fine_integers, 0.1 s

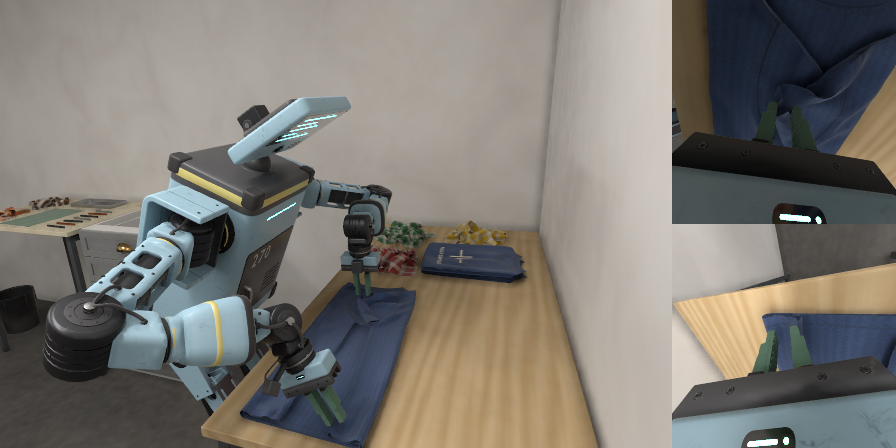R 406 -342 872, 49 0 -87, -87 -1 -48, 18. L 319 170 881, 4 1 -100, 100 1 4, 20. Base. Camera 654 -949 1448, -33 90 -29, 94 33 -5
40617,-34239,87173,-19449,19315,-5035,1847,31898,16977,88073,21890,22185,577,2036,0,0,0

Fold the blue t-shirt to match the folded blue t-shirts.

40736,-33835,88491,-19083,20048,-4722,1847,32238,16504,89475,21432,22887,254,2036,-21,1,1
